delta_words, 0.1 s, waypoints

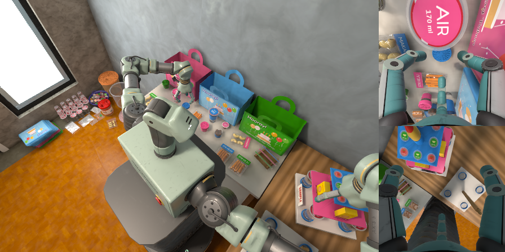R 495 657 172, 30 95 3, -53 19 -83, 142, tips 0 -82 147, 71 41 147, -71 41 147. L -28 961 873, 0 100 0, 19 0 98, 66, tips 0 41 147, 35 -20 146, -36 -20 146. Base. Camera 1033, 0 82 57, 100 0 0

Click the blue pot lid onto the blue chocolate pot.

R left 1 cw 1 L right 1 down 53 near 1 tipaway 0 open 1t500500500i500500501m500499500 B500499500
